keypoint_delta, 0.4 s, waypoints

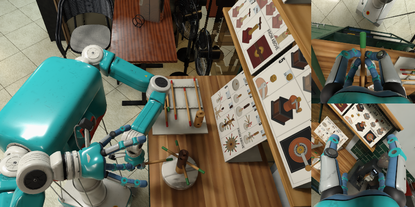R -37 564 282, 92 24 31, 30 8 -95, 126, tips 0 -73 123, 72 0 123, 0 72 123, -72 0 123. L -60 1039 470, 1 100 0, -83 1 55, 14, tips 0 13 122, 14 0 122, 0 -14 122, -13 0 122. Base. Camera 2054, 2 79 61, 100 -2 0

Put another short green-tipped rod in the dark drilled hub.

R500500500500500500500500500 L509504503512500492490501507t500486492i479500487m501520488r519500488 B500500500
